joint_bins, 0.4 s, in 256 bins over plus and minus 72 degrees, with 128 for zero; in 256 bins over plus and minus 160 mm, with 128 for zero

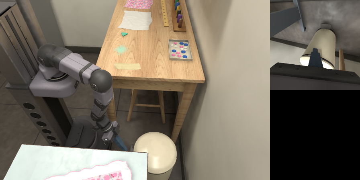R joints 28 84 118 1 -59 -23, 398 -183 351, 53 -29 -79, 17 96 -24, 0. Torso joints 553. Camera 502 -656 1382, -6 67 -74, 100 8 -1

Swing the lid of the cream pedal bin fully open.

125 137 115 129 129 132 0 128
